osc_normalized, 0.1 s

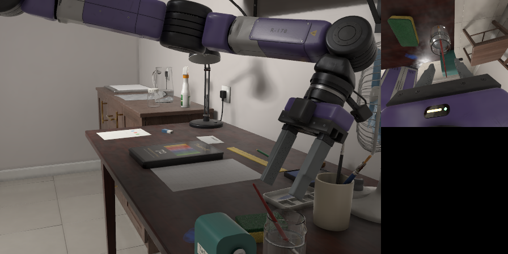R 884 11 158, -33 -40 -86, 77 -64 0, 60. Camera 963 -590 375, -37 91 -21, 93 38 0

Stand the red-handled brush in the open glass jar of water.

[0.023, 0.028, 0.112, 0.000, 0.000, 0.000, -0.12]
